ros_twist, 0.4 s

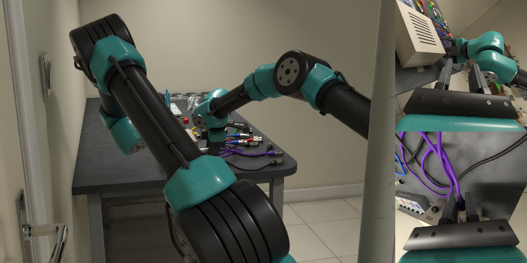R 880 -17 56, 42 -4 -91, -91 5 -42, 18. L 771 132 170, 62 -78 -10, -56 -52 64, 36. Camera -555 403 535, 93 -24 -27, -25 -97 -2

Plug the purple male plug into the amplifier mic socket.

right_twist: {linear: {x: 0.002, y: 0.013, z: 0.001}, angular: {x: 0.00, y: 0.00, z: 0.00}}
right_gripper: {position: 0.000}
left_twist: {linear: {x: 0.000, y: 0.000, z: 0.000}, angular: {x: 0.00, y: 0.00, z: 0.00}}
left_gripper: {position: 0.036}
